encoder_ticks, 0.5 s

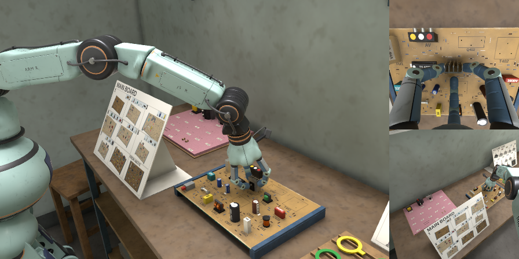R joints 42 73 42 16 53 67, 552 -464 65, 22 3 -98, -45 -88 -12, 28, tips 0 -25 146, 22 12 145, -14 8 143. Torso joints 311. Base. Camera 5 -1162 626, 44 80 -40, 85 -52 -9
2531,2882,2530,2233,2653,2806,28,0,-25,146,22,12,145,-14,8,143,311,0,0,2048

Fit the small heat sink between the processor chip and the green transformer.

2531,2892,2520,2233,2654,2806,13,0,-20,144,17,6,143,-14,9,143,311,0,0,2048
